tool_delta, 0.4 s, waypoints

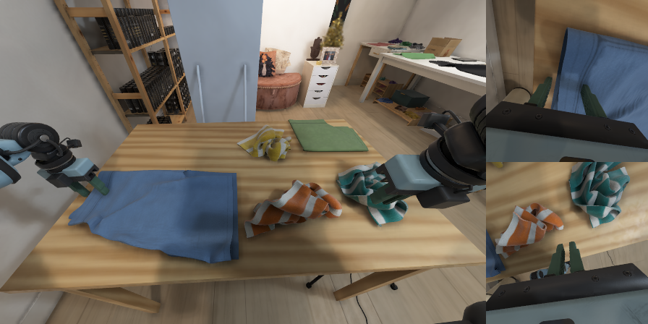R 283 277 191, 1 97 26, 100 0 -4, 11. L -475 422 315, 9 100 0, 100 -9 3, 56. Base. Head -6 43. Camera 717, 0 68 73, 100 0 0

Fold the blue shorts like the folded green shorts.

R501500501 L500506503497499499484 B500500500
